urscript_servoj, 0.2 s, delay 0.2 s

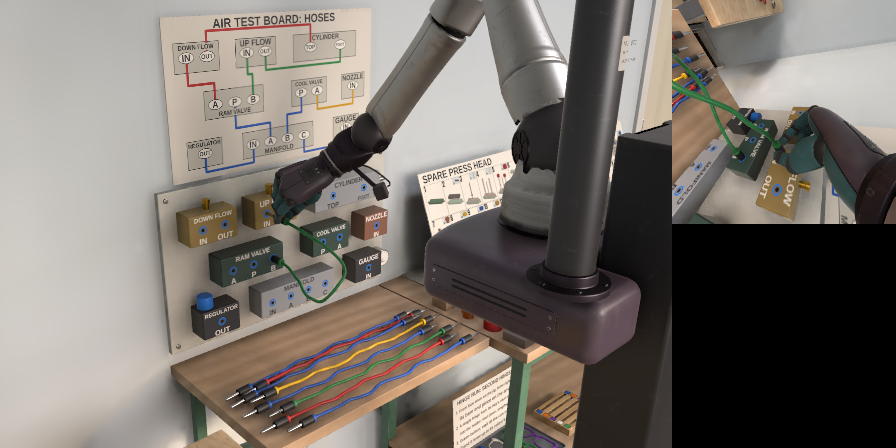R joints 31 51 27 104 -102 -28 -14, 599 50 1152, 64 3 -77, -4 100 0, 2, tips 15 35 124, 16 59 125, 7 45 63, -10 43 55, -22 42 51. Torso joints 971. Base. Camera -405 790 1604, 71 -61 -35, -66 -75 0
servoj([0.5350, 0.8838, 0.4754, 1.8161, -1.7762, -0.4804, -0.2498])
rq_move(249)
set_thumb([0.015, 0.035, 0.124])
set_index([0.016, 0.059, 0.125])
set_middle([0.007, 0.045, 0.063])
set_ring([-0.010, 0.043, 0.055])
set_little([-0.022, 0.042, 0.051])
set_torso([0.971])
set_base([0.000, 0.000, 0.0000])

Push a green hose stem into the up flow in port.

servoj([0.4875, 0.8660, 0.4497, 1.7986, -1.7663, -0.4351, -0.1207])
rq_move(255)
set_thumb([0.017, 0.046, 0.121])
set_index([0.017, 0.047, 0.121])
set_ring([-0.010, 0.044, 0.055])
set_base([0.000, 0.000, 0.0002])
